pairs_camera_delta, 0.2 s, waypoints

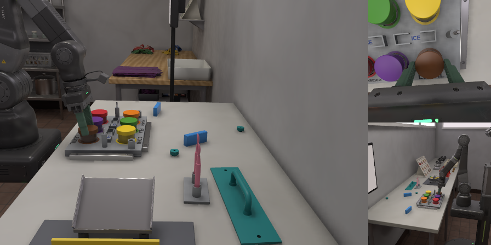R -298 15 956, 14 93 34, 6 34 -94, 58. Base. Camera 1268, 4 -94 -33

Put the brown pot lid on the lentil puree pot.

position x=+0 y=+1 z=+0 rotation rx=-0.5 ry=-0.4 rz=+0.3 grip=+11 | base forward=+0 left=+0 turn_left=+0.0
